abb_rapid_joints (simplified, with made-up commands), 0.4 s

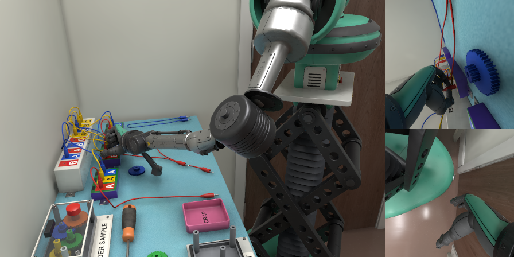R joints -3 21 -69 34 20 -20 51, -22 -271 449, -68 -6 -73, 73 -6 -68, 96, tips 15 -12 123, 21 106 124, 4 106 125, -13 107 122, -28 104 102. L joints 5 48 -31 89 42 1 -69, 539 291 842, 86 28 -43, -33 94 -4, 0, tips 15 -37 105, 18 -57 108, 7 -45 63, -10 -43 56, -22 -41 51. Torso joints 350. Base. Camera -103 953 1319, 40 -81 -42, -90 -43 -3
T_ROB_R: MoveAbsJ [-3.1,21.2,-68.5,33.8,20.3,-19.7,50.8], v10, fine, tool0;
T_ROB_R: g_MoveTo 96.0;
T_ROB_R: Set_thumb [15.0,-12.1,123.1];
T_ROB_R: Set_index [21.1,105.7,124.2];
T_ROB_R: Set_middle [4.0,106.4,125.3];
T_ROB_R: Set_ring [-12.5,106.7,121.6];
T_ROB_R: Set_little [-28.2,104.4,102.2];
T_ROB_L: MoveAbsJ [5.2,47.8,-31.2,89.3,41.8,1.3,-68.9], v10, fine, tool0;
T_ROB_L: g_MoveTo 0.0;
T_ROB_L: Set_thumb [15.0,-36.6,105.1];
T_ROB_L: Set_index [18.5,-56.7,107.8];
T_ROB_L: Set_middle [6.7,-44.6,62.8];
T_ROB_L: Set_ring [-9.9,-42.6,56.4];
T_ROB_L: Set_little [-22.0,-41.4,51.3];
Set_torso [349.6];
Set_base [0.0,0.0,0.0];

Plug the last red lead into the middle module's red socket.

T_ROB_R: MoveAbsJ [-3.1,21.5,-68.5,34.6,20.3,-20.3,50.8], v10, fine, tool0;
T_ROB_R: Set_thumb [14.9,-12.0,123.1];
T_ROB_R: Set_index [21.1,105.6,124.3];
T_ROB_R: Set_middle [3.9,106.3,125.3];
T_ROB_R: Set_ring [-12.6,106.7,121.6];
T_ROB_R: Set_little [-28.2,104.3,102.2];
T_ROB_L: MoveAbsJ [6.7,47.7,-33.7,87.0,42.0,2.5,-68.4], v30, fine, tool0;
T_ROB_L: Set_thumb [20.5,-58.0,91.3];
T_ROB_L: Set_index [23.5,-35.3,91.8];
T_ROB_L: Set_middle [6.7,-44.6,62.6];
T_ROB_L: Set_ring [-9.9,-42.7,56.0];
T_ROB_L: Set_little [-21.4,-41.7,51.8];
Set_base [0.1,0.0,0.0];
